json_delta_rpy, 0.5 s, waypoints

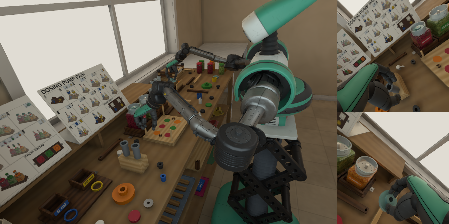R 600 -280 204, 0 -1 -100, 100 -1 0, 23, tips 16 29 124, 23 68 125, 6 67 125, -10 43 56, -22 42 51. L 456 319 207, -1 -1 -100, -100 0 1, 31, tips 15 -24 124, 24 -70 125, 6 -70 125, -10 -40 66, -21 -39 59. Base. Camera 40 919 670, 40 -78 -48, -91 -41 -10

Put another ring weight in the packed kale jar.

{"right": {"position": {"x": 65.4, "y": 180.2, "z": 19.1}, "rotation": {"roll": 0.0, "pitch": -0.2, "yaw": 0.0}, "grip": 0.08, "thumb": {"thumb_x": 0.0, "thumb_y": 9.3, "thumb_z": -2.6}, "index": {"index_x": 0.3, "index_y": -2.6, "index_z": -0.7}, "middle": {"middle_x": -0.1, "middle_y": -6.0, "middle_z": -2.0}, "ring": {"ring_x": -0.1, "ring_y": 0.1, "ring_z": -0.4}, "little": {"little_x": 0.3, "little_y": 0.0, "little_z": 0.1}}, "left": {"position": {"x": -0.1, "y": 0.1, "z": 0.1}, "rotation": {"roll": -0.1, "pitch": 0.0, "yaw": 0.0}, "thumb": {"thumb_x": -0.4, "thumb_y": 0.1, "thumb_z": 0.0}, "index": {"index_x": 0.0, "index_y": 0.7, "index_z": 0.0}, "middle": {"middle_x": 0.0, "middle_y": 0.2, "middle_z": 0.1}, "ring": {"ring_x": -0.1, "ring_y": -0.3, "ring_z": -0.1}, "little": {"little_x": 0.3, "little_y": 0.1, "little_z": -0.3}}, "base": {"forward": 0.0, "left": 0.1, "turn_left": 0.0}}
